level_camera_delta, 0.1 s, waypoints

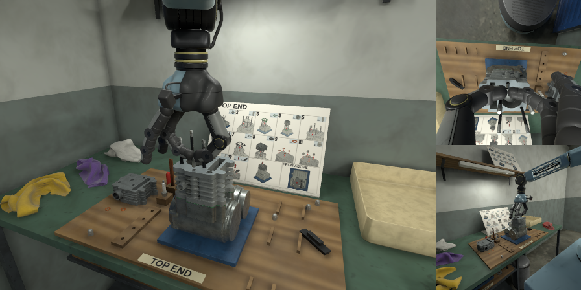R -52 199 462, -3 100 2, -92 -3 38, 0, tips 0 -14 158, 30 95 176, 0 9 160, -30 95 176. Base. Camera 442, 0 35 94, 100 1 0

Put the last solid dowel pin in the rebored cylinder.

R500505500500500500501t500508495i500500500m500486491r500501499 B501500500
